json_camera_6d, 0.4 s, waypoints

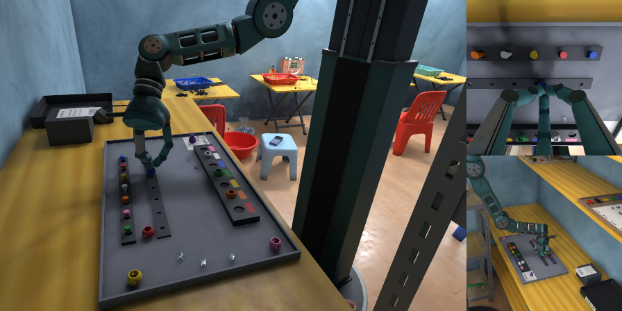R -193 14 708, -5 89 46, 18 -44 88, 4, tips 0 -10 152, 9 5 152, -9 5 153. Base. Camera 394, 5 -89 -46
{"arm": {"position": [-0.193, 0.014, 0.708], "rotation": [-0.982, -0.124, 0.139, 0.181, -0.443, 0.878], "gripper": 0.004, "thumb": [0.000, -0.010, 0.152], "index": [0.009, 0.005, 0.152], "middle": [-0.009, 0.005, 0.153]}, "base": [0.000, 0.000, 0.000]}

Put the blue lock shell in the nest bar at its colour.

{"arm": {"position": [-0.196, 0.013, 0.706], "rotation": [-0.982, -0.126, 0.138, 0.180, -0.442, 0.879], "gripper": 0.000, "thumb": [0.000, -0.008, 0.152], "index": [0.006, 0.004, 0.153], "middle": [-0.006, 0.004, 0.153]}, "base": [0.000, 0.000, 0.000]}
